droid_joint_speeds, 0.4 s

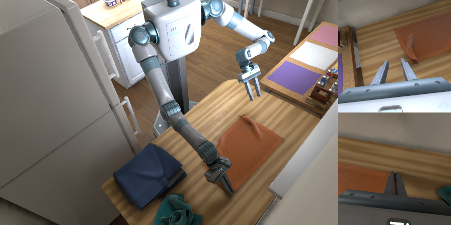R joints 43 3 -2 62 12 -71 -14, 863 -222 814, 55 14 -82, 25 -97 0, 6. L joints 32 48 -52 139 24 -95 66, 523 239 895, 57 0 -82, 1 -100 0, 45. Torso joints 753. Base. Camera 1108 -550 1882, -60 23 -76, 49 86 -12

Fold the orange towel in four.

[0.00, 0.01, 0.00, 0.00, 0.01, 0.00, -0.01, 0.94, 0.04, -0.05, 0.01, -0.06, 0.02, -0.03, -0.01, 0.65, 0.000, 0.000, 0.000, 0.000]
